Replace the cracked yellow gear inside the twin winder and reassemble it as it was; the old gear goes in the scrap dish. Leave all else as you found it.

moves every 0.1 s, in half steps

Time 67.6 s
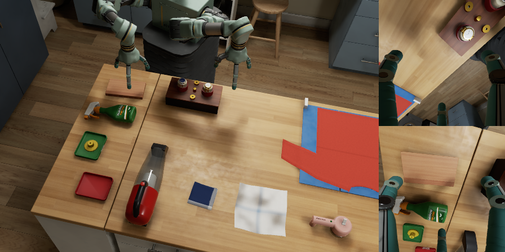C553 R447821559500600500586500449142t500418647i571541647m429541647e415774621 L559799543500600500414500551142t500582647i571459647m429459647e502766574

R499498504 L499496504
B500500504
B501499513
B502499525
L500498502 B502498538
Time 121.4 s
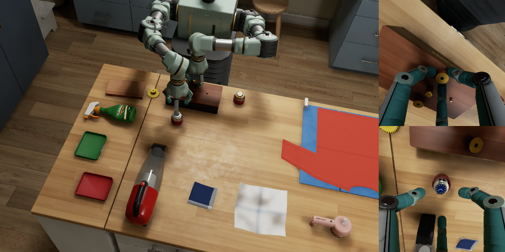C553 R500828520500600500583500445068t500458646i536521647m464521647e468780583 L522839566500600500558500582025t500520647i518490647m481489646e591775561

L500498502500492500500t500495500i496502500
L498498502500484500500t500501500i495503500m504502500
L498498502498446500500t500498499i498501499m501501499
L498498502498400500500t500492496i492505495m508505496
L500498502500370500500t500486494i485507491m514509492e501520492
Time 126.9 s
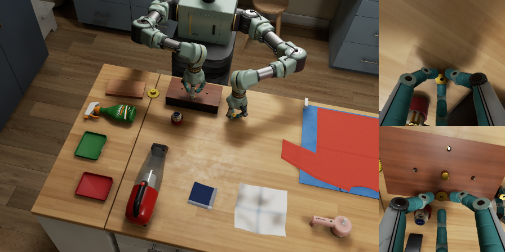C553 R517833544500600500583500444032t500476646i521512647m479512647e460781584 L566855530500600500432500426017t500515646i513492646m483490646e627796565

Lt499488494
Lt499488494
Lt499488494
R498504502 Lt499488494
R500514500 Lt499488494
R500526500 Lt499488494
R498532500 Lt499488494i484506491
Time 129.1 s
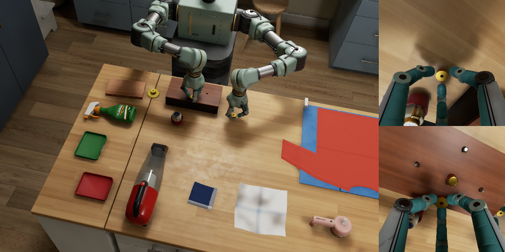C553 R517840543500600500596500474018t500482646i514510646m486508646e460784583 L566851530500600500433500425033t500524646i520488646m478487646e627795565

R497496505500374500500t500515493i483487489 L499416504
R498496502500368500500 L499406504
R498496502500368500500t500516492i480485487m520488487 L498404502i501500500
R496496503500368500500t500518491i478484485m522487485 L496416503
R496496503500368500500t500516492i480485487m520488487 L498434502
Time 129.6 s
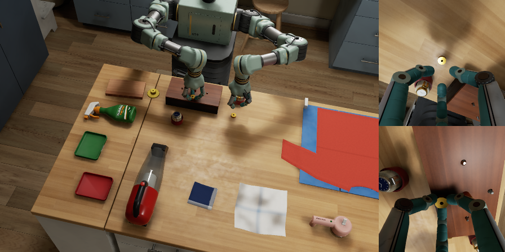C553 R518840543500600500573500568018t500482646i514510646m487508646e460781585 L566832530500600500433500426032t500524646i521488646m479488646e625783567

R496496503500366500500t500518491i478484485m522486485 L498456502
R498496500498366500500t500520489i476482483m524485483
R498496500498368500500
R498496500500368500500
R498494500500368500500 L498498502
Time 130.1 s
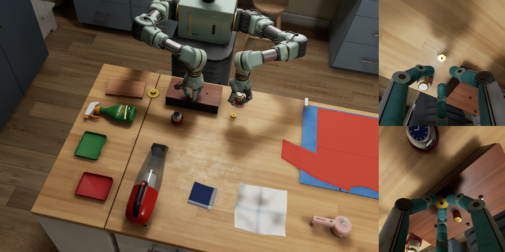C553 R517840544499600500479499598017t500483646i514509646m487508646e461778585 L566828530500600500433500426032t500524646i521488646m479488646e624780568

R498494500500366500500
R498496500500366498500
R498496500500366498500
R500494500498368498500
R500494500498368500500
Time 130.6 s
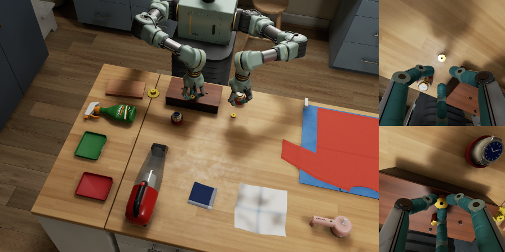C553 R517840544500600500405500532017t500483646i514509646m487508646e461776586 L566829530500600500433500426032t500524646i521488646m479488646e624780568

R500496500498368500500i477481482m524485482
R500496500500366500500
R500494500500366500500
R502494502500366500500
R502496502500368500500
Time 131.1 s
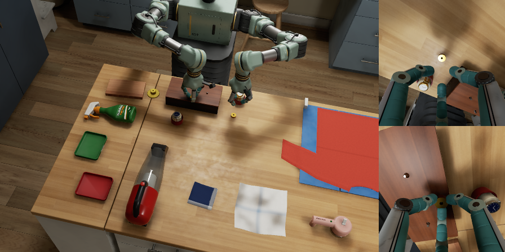C553 R517840543500600500418500443017t500482646i514509646m487508646e462775587 L566829530500600500433500426032t500524646i521488646m479488646e624780568

R502496502500368500500
R500494502500368500500
R501494504500366498500
R501496504500390498500i478481483m524485483
R501496504500434500500
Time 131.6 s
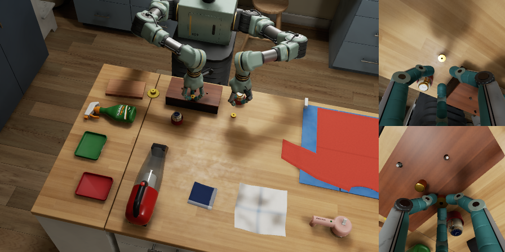C553 R517840543500600500510500400017t500482646i514508646m487508646e462774587 L566829530500600500433500426032t500524646i521488646m479488646e624780568

hold
Rt500518491i480483486m521486486
Rt500516492i484485488m517488488
Rt500518491i481483486m520487486
Rt500520489i479482484m522485484
Rt500521489i477481483m524485483
L497496505
Rm523485483
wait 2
R499496504500504498500t500516492i482486488m518488488
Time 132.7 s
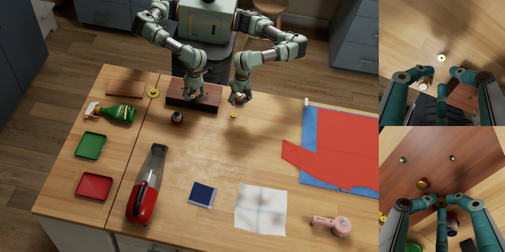C553 R517840543499600500515500401017t500482646i514508646m487508646e462774587 L566828530500600500433500426032t500524646i521488646m479488646e624780568

R499494504500514498500t500506498i494495497m506496497
R499492504500552500500t500499500i501500500m499500500
R501490504500594500500t500498500i502501500m498501500
R501490504500624500500t500497499i502501499m498501499
R499492504498634500500t500496499i503502499m497500499e499512496
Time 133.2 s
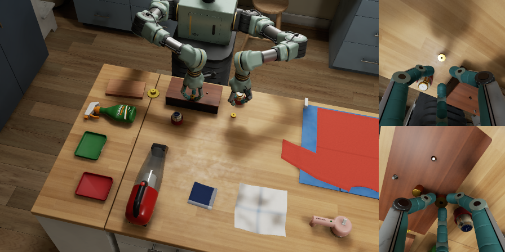C553 R517839543500600500468500405024t500479646i516509646m483511647e462774587 L566828530500600500433500426032t500524646i521488646m479488646e624780568

R499496504498636500500t500496500i504503500m495502499e499514494
R498500502500638500500t500498501i504503501
R498498502500636498500m497502501
R498498502500636498500
R497498505500636500500
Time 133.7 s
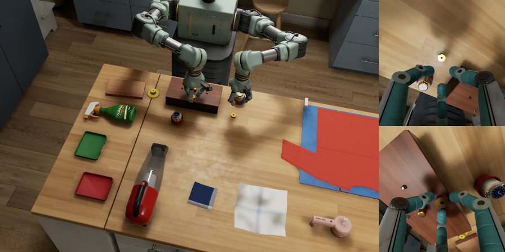C553 R518838543500600500402500482033t500476647i521512647m479512647e462775586 L566828530500600500433500426032t500524646i521488646m479488646e624780568

R496498503500636500500
R498498502500636500500
R498498502500636500500
R499498504500636500500
R499498504500636500500
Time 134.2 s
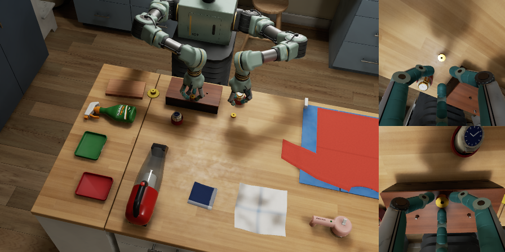C553 R517838543500600500436500577033t500476647i521512647m479512647e461777586 L566828530500600500433500426032t500524646i521488646m479488646e624780568

R498498502498636500500
R498498502498636500500
R498496502500636500500
R499496504500636498500
R498498502500636498500
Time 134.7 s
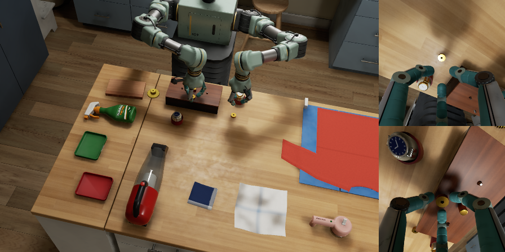C553 R517838543500600500536500593033t500476647i521512647m479512647e461778585 L566828530500600500433500426032t500524646i521488646m479488646e624780568

R499498504500636500500e499522492
R498498502500636500500
R498498502500636500500
R498498502500636500500
R499498504500636500500
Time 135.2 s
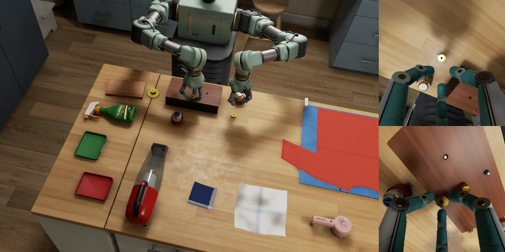C553 R517838543500600500599500514033t500476647i521512647m479512647e460782584 L566828530500600500433500426032t500524646i521488646m479488646e624780568

R499500504500636500500
R498504502500628500500
R498504502500590498500
hold
R499498504500512500500
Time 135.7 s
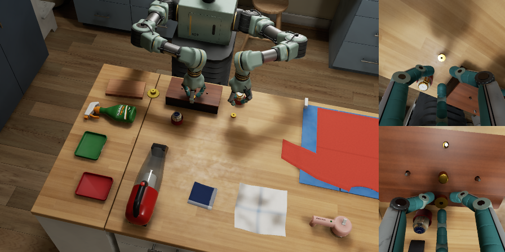C553 R518839543500600500578500438033t500476647i521512647m479512647e459785583 L566828530500600500433500426032t500524646i521488646m479488646e624780568

hold
hold
R498496502500496500500t500505500i496497500m504498500
R496498503500494500500m505497500
R496498503500492500500t500506500i495497500
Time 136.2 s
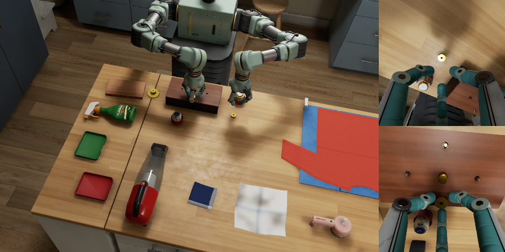C553 R517839543500600500579500439026t500480647i518511647m481511647e460785583 L566828530500600500433500426032t500524646i521488646m479488646e624780568

R499498504498492500500t500505500i495497500m505497500
R499496504498492500500t500501500i495497500m505497500
R498498502500484500500i500500499m502498499
R498498502500448500500t500507497i492495496m508496496
R498498502500406500500t500514494i485491491m514492491
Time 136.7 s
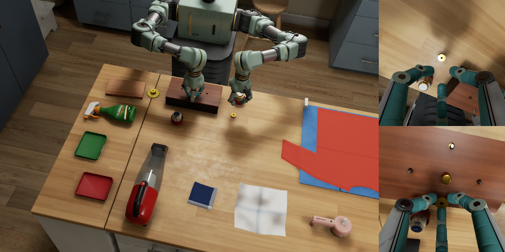C553 R517839543499600500587501450021t500481647i516510647m485508647e460784584 L566828530500600500433500426032t500524646i521488646m479488646e624780568

R498496502500378500500m514493492
R498496502500368500500
R498496502500366500500i487490492m513493493
R498496502500364500500i486490492m514492492
R498496502500366500500t500514493i484489490m516491491
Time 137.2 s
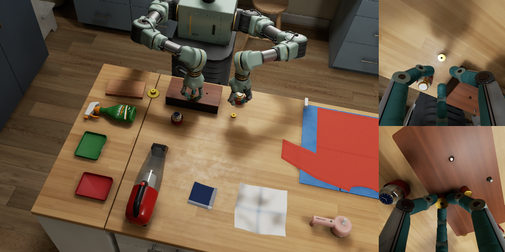C553 R517839543500600500589500546019t500483647i515509647m485509646e460781585 L566828530500600500433500426032t500524646i521488646m479488646e624780568

R498496502500366500500t500515492i482488489m517490490
R498496502500366500500t500516492i481487488m518490489
R500496502500364500500
R501496504500364500500m518489489
R499496504500364500500
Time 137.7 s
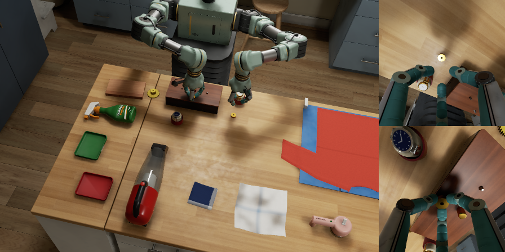C553 R517839543500600500504500600018t500484646i515509647m486509646e461778585 L566828530500600500433500426032t500524646i521488646m479488646e624780568

R499496504500366500500
R498496502500366500500
R498496502500366500500
R499496504500364500500
R499496504500366500500
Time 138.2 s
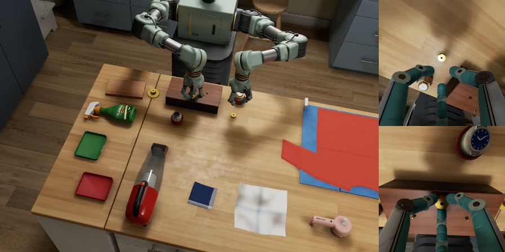C553 R517839543500600500416500554018t500483646i515509647m485509646e461776586 L566828530500600500433500426032t500524646i521488646m479488646e624780568

R498496502500366500500
R498496502500366500500
R499496504500364500500
R499496504500364500500
R498496502500364500500
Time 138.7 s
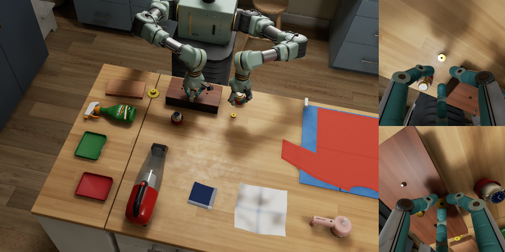C553 R517839543500600500411500453018t500483646i515509646m485508646e462775587 L566828530500600500433500426032t500524646i521488646m479488646e624780568

R498496502500366500500
R498496502500366500500
R498496502500366500500
R498496502500372500500
R498496502500412500500
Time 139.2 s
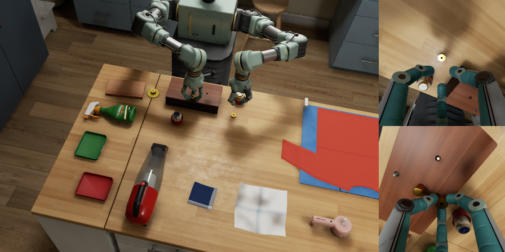C553 R517839543500600500495500400018t500483647i515509646m485508646e462774587 L566828530500600500433500426032t500524646i521488646m479488646e624780568

R498496502500456500500t500513494i485489491m516492491
Rt500511495i488490493m514493493
hold
Ri487491493m513493493
hold
hold
R498496502
hold
R498494502
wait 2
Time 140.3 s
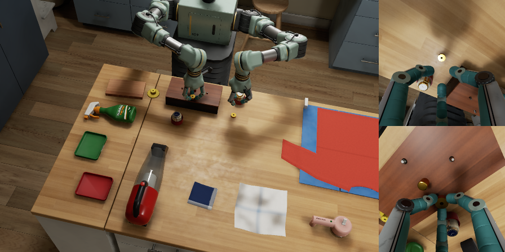C553 R517839543500600500514500401019t500483647i515508647m485509646e462774587 L566828530500600500433500426032t500524646i521488646m479488646e624780568

R498496502498502500500t500506498i493495497m507496497
R498494502498512500500t500501500i499500500m501500500
R498492502500552500500t500499500i501501500m499501500
R498490502500594500500t500498499i502501499m498501499
R498492502500622500500t500497499i503502499m497501499
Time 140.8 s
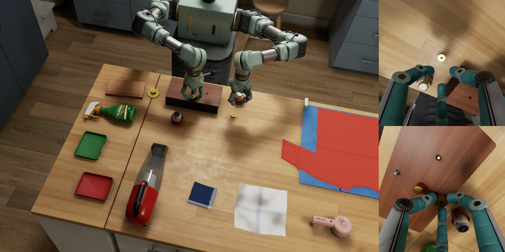C553 R517838543500600500477500403024t500480647i517509647m483510646e462773587 L566828530500600500433500426032t500524646i521488646m479488646e624780568

R499494504500632500500t500495499i505503500m495502500
R499498504500634498500e497514494
R499498504500634498500
R496498503500634500500
R498498502500634500500
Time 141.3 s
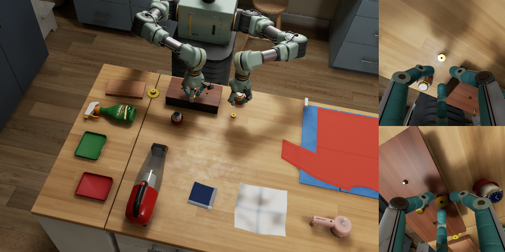C553 R517838543500600500404500470033t500475646i522512647m479512647e462774587 L566828530500600500433500426032t500524646i521488646m479488646e624780568

R498498502500634500500
R499498504500634500500
R499498504500634500500
R499498504498634500500
R498498502498634500500
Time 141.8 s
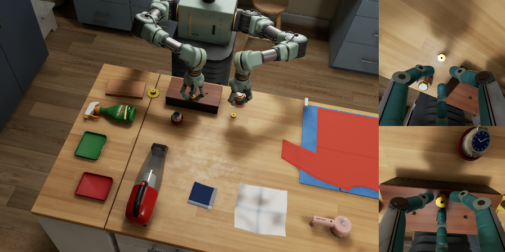C553 R517838543500600500426500568033t500475646i522512647m479512647e462775587 L566828530500600500433500426032t500524646i521488646m479488646e624780568

R498498502500634500500
R498498502500634498500
R498498502500634498500e499518492
R498496502500634500500
R499498504500634500500
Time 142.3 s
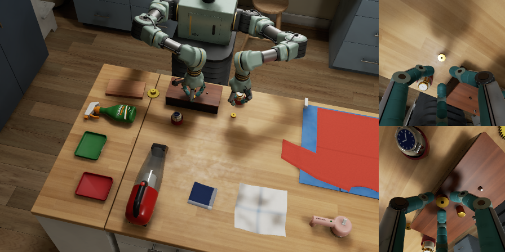C553 R517838543500600500522500598033t500475646i522512647m479512647e461777586 L566828530500600500433500426032t500524646i521488646m479488646e624780568

R499496504500634500500
R499498504500634500500
R498498502500634500500
R498498502500634500500
R498498502500634500500
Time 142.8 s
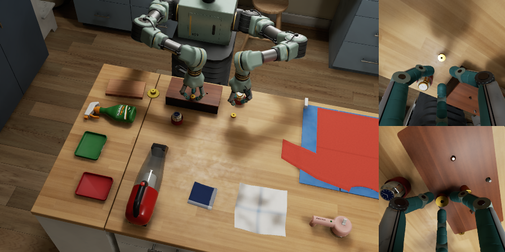C553 R517838543500600500592500540033t500475646i522512647m479512647e461779585 L566828530500600500433500426032t500524646i521488646m479488646e624780568

R499498504500634500500
R496502503500634500500
R498504502498626498500
R498504502500588498500e499522492
R499500504500544500500
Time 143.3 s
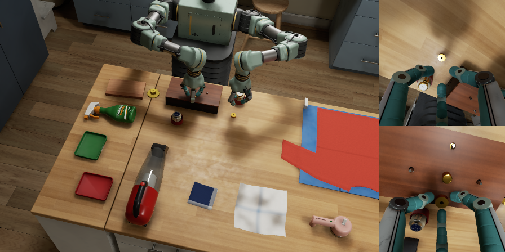C553 R517839543500600500585500448033t500475646i522512647m479512647e460782584 L566828530500600500433500426032t500524646i521488646m479488646e624780568

hold
hold
hold
R498498502500496500500t500504500i495498500m504498500
R498498502500494500500i495497500
R498498502500492500500t500504500i495497500m505497500
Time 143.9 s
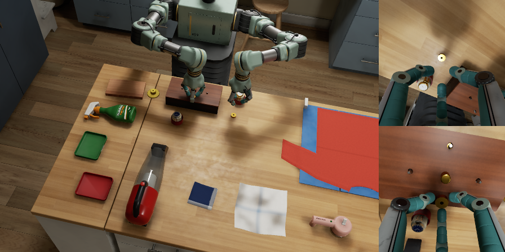C553 R517839543500600500583500444027t500478646i519511647m481511647e460783584 L566828530500600500433500426032t500524646i521488646m479488646e624780568

R498498502500492500500t500504500i495497499m505497500
R498498502500492500500t500504500i495497499m505497500
R498498502500484498500t500499500i499499499m505497499
R498498502498448498500t500505498i492496496m507496496
R496498503500408500500t500511495i486492492m513493492
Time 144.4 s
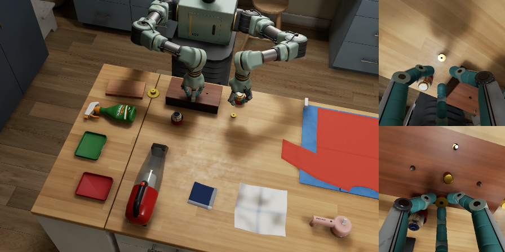C553 R517839543500600500588500452022t500480647i516509647m485508647e460783584 L566828530500600500433500426032t500524646i521488646m479488646e624780568

R499496504500380500500i486491492m513494492
R499496504500370500500m513495493
R499496504500366500500i488489493
R497496505498366500500t500510495i487488492m515496493
R499496504498368500500t500511495i485487491m517495492
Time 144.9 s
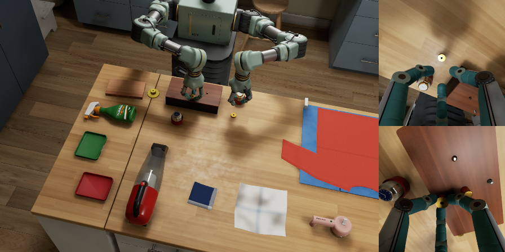C553 R517839543500600500586500551019t500482646i515510646m485506646e460780585 L566828530500600500433500426032t500524646i521488646m479488646e624780568

R496496503500368500500t500513493i483486489m519494490
R496496503500368500500i483485489
R496496503500366500500t500512494i485486490m518495491
R496494503498366500500t500513494i483485489m520494490
R496494503498366500500m520494489
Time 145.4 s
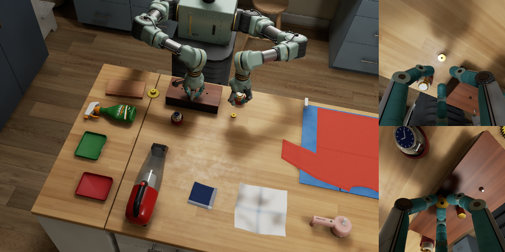C553 R518839543500600500500500600018t500483646i515510646m486507646e461777586 L566828530500600500433500426032t500524646i521488646m479488646e624780568

R496496503500368500500
R496496501500368500500i483484489
R496496501500368500500
R498496500498366500500
R498496500498366500500m520495489
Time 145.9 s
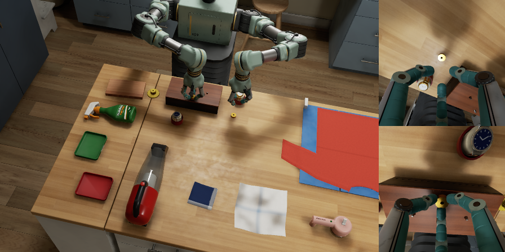C553 R517839544500600501414500551018t500483646i515509646m486507646e461776586 L566828530500600500433500426032t500524646i521488646m479488646e624780568

R498496500498366500500
R498496500500366500500
R498496500500366500500
R500496500500368500500
R500496500500368500500
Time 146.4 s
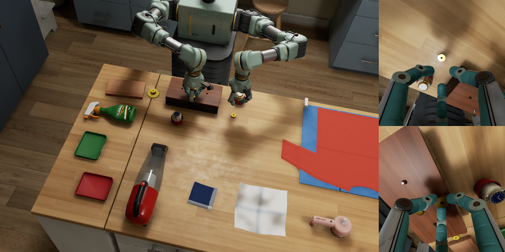C553 R517839544500600500412500452018t500482646i515509646m486507646e462774587 L566828530500600500433500426032t500524646i521488646m479488646e624780568

R500496500500366500500
R500496500500366500500i483484488m520496490
R502496502500366498500
R502496502500374498500
R502496502500412500500
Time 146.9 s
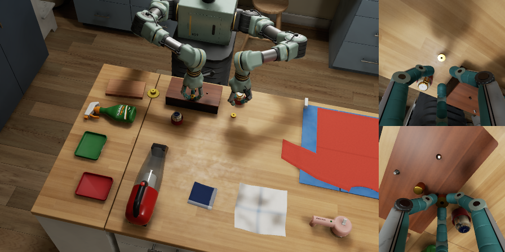C553 R517839543500600500496500400018t500482646i516508646m487508646e462774587 L566828530500600500433500426032t500524646i521488646m479488646e624780568

hold
R503496504500488500500
hold
hold
R503496504498504500500t500510495i486489492m514496493
